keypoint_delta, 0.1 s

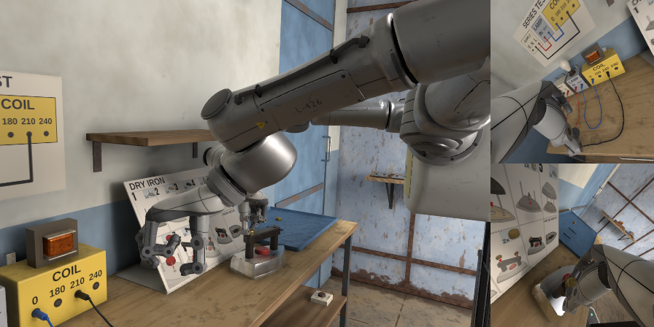R 22 331 1004, 1 100 0, 40 -1 92, 10, tips 17 33 122, 18 70 124, 7 48 68, -11 46 60. L -110 239 537, -16 99 -5, 98 16 -12, 19, tips 16 -26 122, 17 -75 123, 6 -47 80, -11 -43 71. Base. Camera 448, 0 13 99, 100 -3 0

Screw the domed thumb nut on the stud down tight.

R502497499504500493491500507t500499500i500500500m500500501r500499501 L500500500505501499496499500t499500500i499500500m500500500r500500500 B500500500
